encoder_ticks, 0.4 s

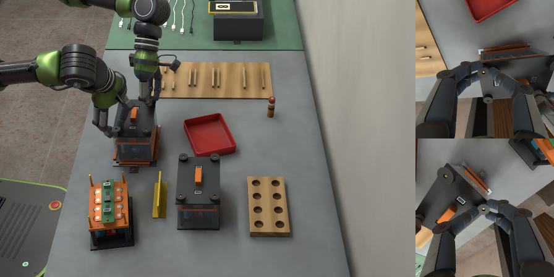R joints -2 12 90 33 -81 123, 573 -143 118, -1 -1 -100, -49 -87 1, 11, tips 0 -18 144, 12 12 146, -12 7 144. L joints -17 32 61 38 -83 103, 628 -13 117, 0 2 -100, -5 -100 -2, 9, tips 0 14 144, 12 -12 145, -12 -13 145. Torso joints 783. Base. Camera 983 -1060 1004, -14 71 -69, 98 19 0
2021,2187,3074,2428,1124,3443,11,0,-18,144,12,12,146,-12,7,144,1854,2409,2739,2476,1106,3215,9,0,14,144,12,-12,145,-12,-13,145,783,0,0,2048

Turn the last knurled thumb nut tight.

1975,2138,3137,2196,1305,3867,11,0,-19,143,12,14,146,-12,9,145,1855,2530,2529,2464,902,2821,10,0,16,144,12,-13,145,-12,-14,145,783,0,0,2048
